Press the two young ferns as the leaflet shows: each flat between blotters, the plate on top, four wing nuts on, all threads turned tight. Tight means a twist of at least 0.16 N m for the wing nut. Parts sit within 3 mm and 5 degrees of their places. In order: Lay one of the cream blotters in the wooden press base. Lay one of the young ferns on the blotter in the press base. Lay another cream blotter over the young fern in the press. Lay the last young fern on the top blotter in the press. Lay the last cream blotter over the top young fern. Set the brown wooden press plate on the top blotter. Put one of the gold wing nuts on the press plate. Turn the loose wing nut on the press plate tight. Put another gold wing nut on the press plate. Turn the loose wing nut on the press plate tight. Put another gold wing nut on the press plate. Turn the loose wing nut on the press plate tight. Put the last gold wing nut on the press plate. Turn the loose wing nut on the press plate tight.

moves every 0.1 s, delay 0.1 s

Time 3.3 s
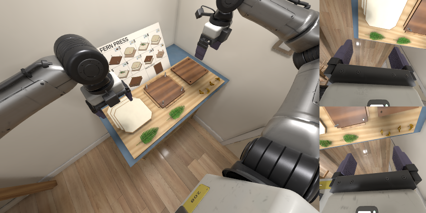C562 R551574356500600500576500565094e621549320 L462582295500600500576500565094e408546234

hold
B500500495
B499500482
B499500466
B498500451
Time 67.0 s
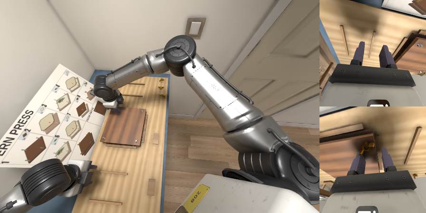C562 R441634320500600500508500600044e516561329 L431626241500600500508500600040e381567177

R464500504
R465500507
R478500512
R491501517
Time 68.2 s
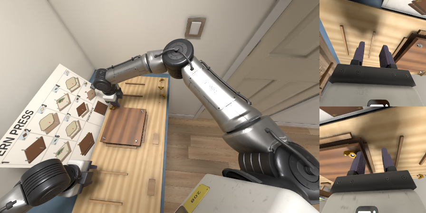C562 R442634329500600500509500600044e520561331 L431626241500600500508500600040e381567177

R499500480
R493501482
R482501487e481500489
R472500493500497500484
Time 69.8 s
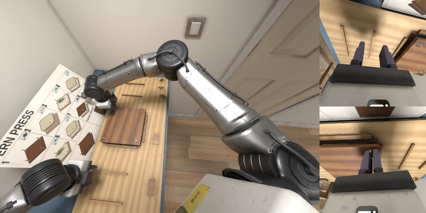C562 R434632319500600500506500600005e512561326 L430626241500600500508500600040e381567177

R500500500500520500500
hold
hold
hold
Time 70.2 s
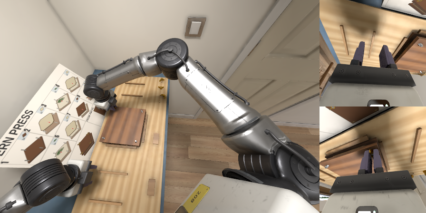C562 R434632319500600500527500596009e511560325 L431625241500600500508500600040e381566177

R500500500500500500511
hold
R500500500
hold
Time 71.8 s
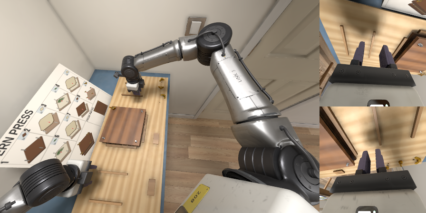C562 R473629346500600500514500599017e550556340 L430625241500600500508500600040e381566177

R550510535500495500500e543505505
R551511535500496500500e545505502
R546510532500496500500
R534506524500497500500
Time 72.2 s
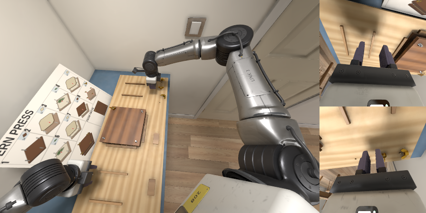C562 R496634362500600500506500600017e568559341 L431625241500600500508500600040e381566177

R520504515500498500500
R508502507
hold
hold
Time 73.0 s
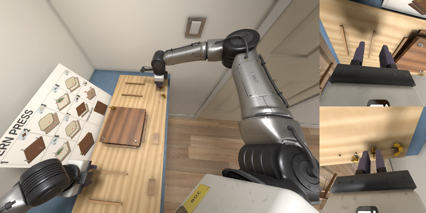C562 R500639365500600500507500600017e572562342 L430625241500600500508500600040e381566177

R500512500
R500508500
R500504500
hold
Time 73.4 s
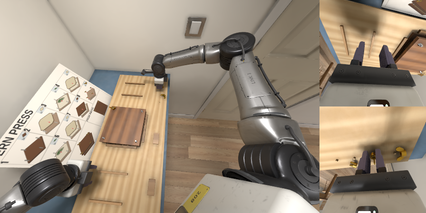C562 R500643364500600500507500600017e571564342 L430625241500600500508500600040e381566177

hold
R500500500500500501483
hold
R500500500
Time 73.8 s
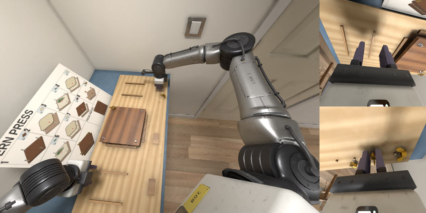C562 R500643364500600500507500600017e571564342 L430625241500600500508500600040e381566177

hold
hold
hold
hold
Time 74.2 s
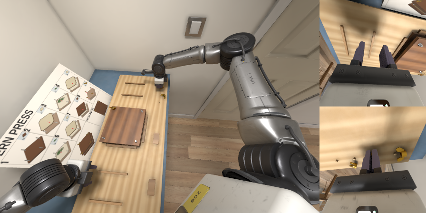C562 R500643364499600500507500600003e571564342 L430625241500600500508500600040e381566177

hold
R500492500
R499484498e502488499
R497479491
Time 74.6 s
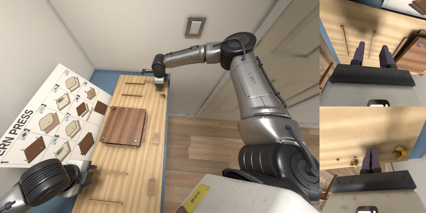C562 R499638364499600500507500600003e572562342 L430625241500600500508500600040e381566177

R493479481
R489481468
R485485457500500499500
R483488450
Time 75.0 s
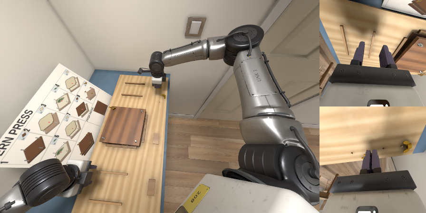C562 R494631349500600500507500600003e571557341 L430625241500600500508500600040e381566177

R482489447e485490500
R482490446e479487499
R481490446
R481492445499501500500
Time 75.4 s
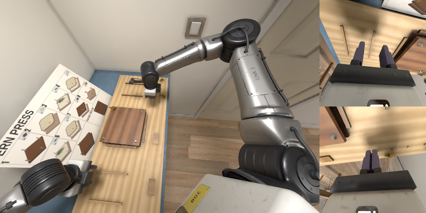C562 R487627329500600501507499600003e563553341 L430626241500600500508500600040e381566177

R481494445
R481496445e463493495
R481496445e460493493
R481496445e457493490
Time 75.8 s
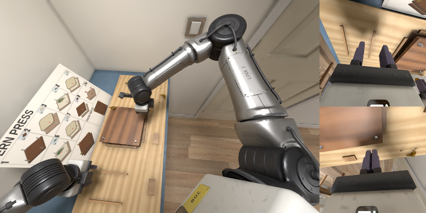C562 R479625305500600500508500600003e548550339 L430626241500600500508500600040e381566177

R481497445
R481497444
R482497447
R486498458
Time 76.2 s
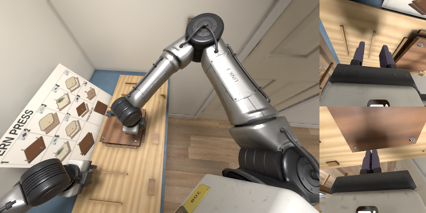C562 R471624282500600500508500600003e528548333 L430625241500600500508500600040e381566177

R490499473
R496499488
R499499497
hold
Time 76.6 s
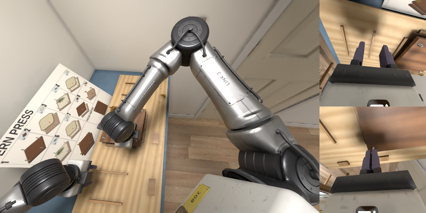C562 R469623274500600500508500600003e522548330 L430625241500600500508500600040e381566177

hold
R498506500
R497512500e494505498
R498513500e495503498
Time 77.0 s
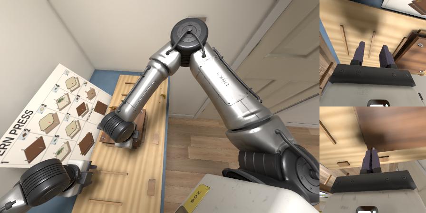C562 R468626274500600500508500600003e521550329 L430625241500600500508500600040e381566177

R500510500e497504499
R501507500
R500506500
R500506500
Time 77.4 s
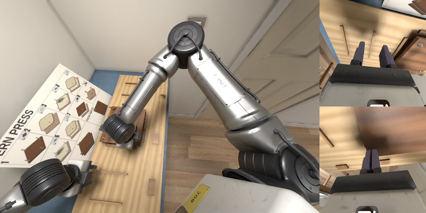C562 R468629274500600500508500600003e520551329 L430625241500600500508500600040e381566177

R500506500
hold
hold
hold
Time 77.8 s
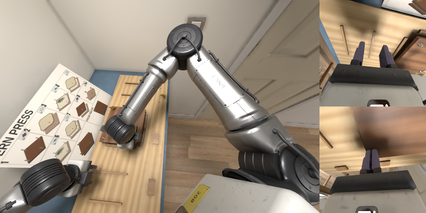C562 R468631274500600500508500600003e519552329 L430626241500600500508500600040e381566177

R499501500501500500540
R499501500500500500540
R499501500500500500540
R499501500500500500540
R499501500500500500540
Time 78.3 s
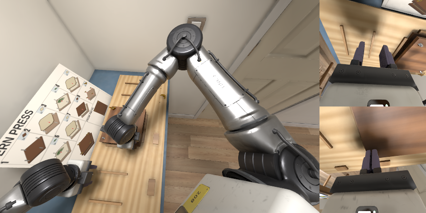C562 R468631274500600500508500600013e519552329 L430625241500600500508500600040e381566177

hold
hold
hold
hold
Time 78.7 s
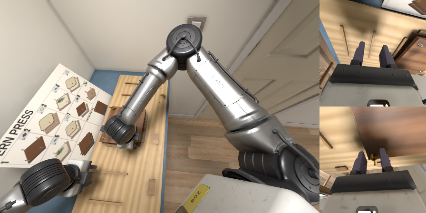C562 R468631274500600500508500600044e519552329 L430625241500600500508500600040e381566177

hold
R499501501
R492504506
R485506512500499500500
R487504516
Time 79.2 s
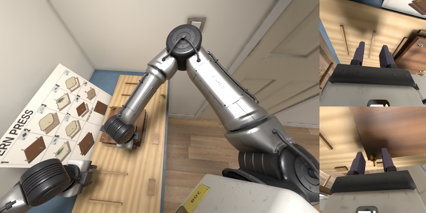C562 R466632276500600500508500600044e519554329 L430625241500600500508500600040e381566177

R493502517
R500500518
R507500518
R518500514
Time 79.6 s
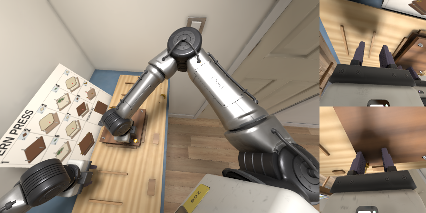C562 R464633284500600499507501600044e523555332 L430625241500600500508500600040e381566177

R530500507e524493510
R536500499
R535501493
R523500487
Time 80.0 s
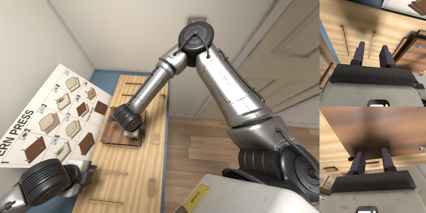C562 R476633285500600500507500600044e532553335 L430625241500600500508500600040e381566177

R509500483
R499500481
R494500481
R482500486
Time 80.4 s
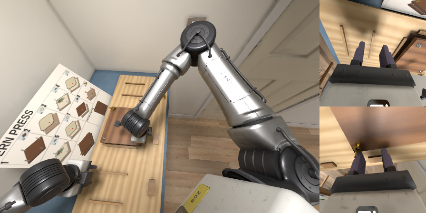C562 R479633278500600500507500600043e528553333 L430625241500600500508500600040e381566177

R470501493
R464500501
R465500507
R478500513e493500496
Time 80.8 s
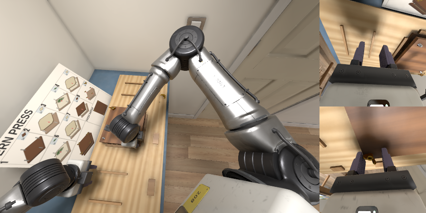C562 R465633277500600500507500600044e520555330 L430625241500600500508500600040e381566177

R491500517
R500500519
R506500519
R518500513
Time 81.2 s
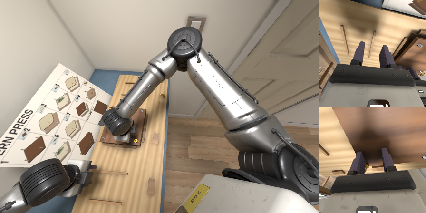C562 R464633283500600500507500600044e523555331 L430625241500600500508500600040e381566177

R530500506
R536500498
R535501493
R523501487e506496502
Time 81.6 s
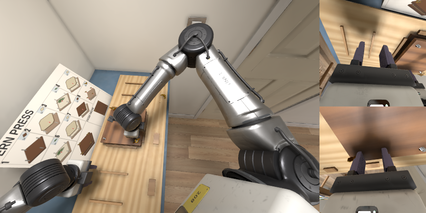C562 R477633284500600500507500600044e532554335 L431625241500600500508500600040e381566177

R510500483
R500500481
R494500481
R482500485
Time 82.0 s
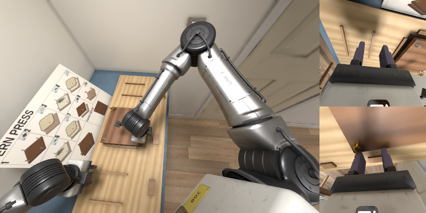C562 R479633278500600500507500600043e528554333 L430625241500600500508500600040e381566177

R470500492
R463500501
R464500507
R477500512
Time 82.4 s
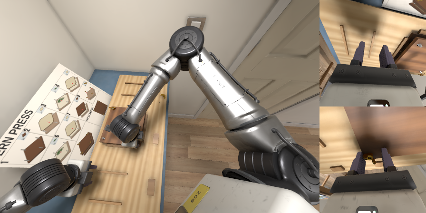C562 R467633277500600500507500600044e519555330 L430625241500600500508500600040e381566177

R491500517
R500500520e510498505
R507500519e513496506
R518500513
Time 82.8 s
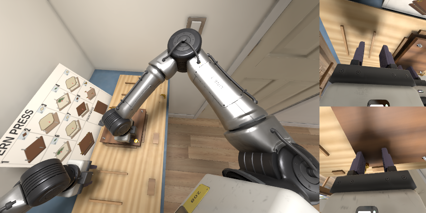C562 R464633283500600500507500600044e523555331 L430626241500600500508500600040e381566177

R530500505
R536501498
R535501493
R523500488
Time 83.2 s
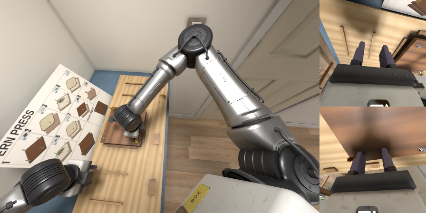C562 R476634285500600500507500600044e532554335 L430626241500600500508500600040e381567177

R510500483
R500500480
R496500481
R497501486e488498495
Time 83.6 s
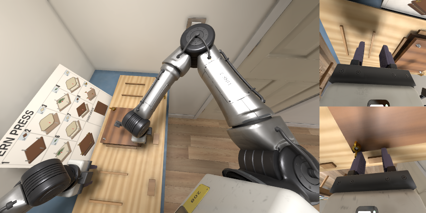C562 R479634278500600500507500600043e528555334 L430626241500600500508500600040e381567177

hold
hold
hold
R486500499
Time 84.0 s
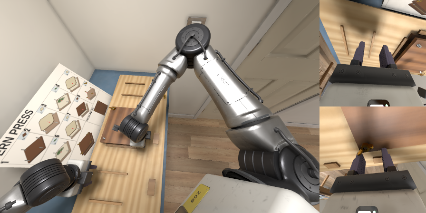C562 R479633276500600500507500600044e527554333 L430625241500600500508500600040e381566177

R473500498
R465500501
R465500506
R477500512
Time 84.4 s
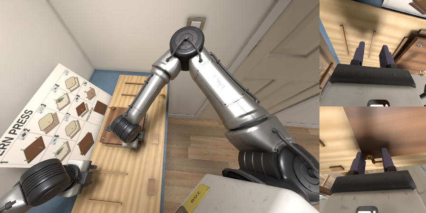C562 R466633277500600500507500600044e520555330 L430625241500600500508500600040e381566177

R491500517
R501500519
R507500519
R518500514e520495509
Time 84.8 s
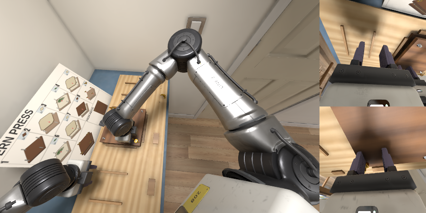C562 R464633283500600500507500600044e523556332 L430625241500600500508500600040e381566177

R530500507e524493510
R536500499
R536501493
R523501487
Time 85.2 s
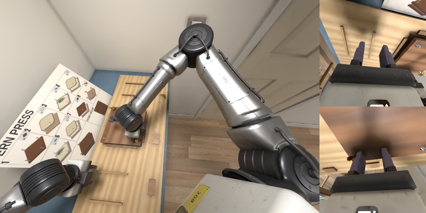C562 R478634284500600500507500600044e532554335 L431625241500600500508500600040e381566177

R509500483
R499500480
R494500481
R483500486
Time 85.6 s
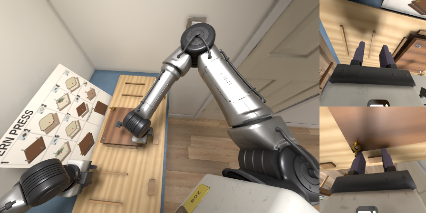C562 R480634278500600500507500600043e528555334 L430625241500600500508500600040e381566177

R473500492500497500485
R477497496500483501500e484496492
R489494497500468501464e492493495
R498495497500461500500e497494498
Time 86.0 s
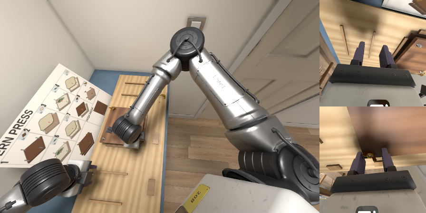C562 R472633275500600500490500600040e522554331 L430626241500600500508500600040e381566177

R501497497500463500500e498497498
hold
R500499499500499500500
R500499500500516500500
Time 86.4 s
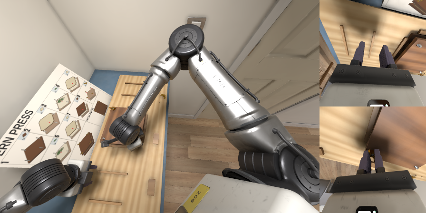C562 R472632274500600500452500588006e521553330 L430626241500600500508500600040e381566177

R500500500500528500500
R500500500500534500500
R500500500500536500497e500500500
R500500500500535500500
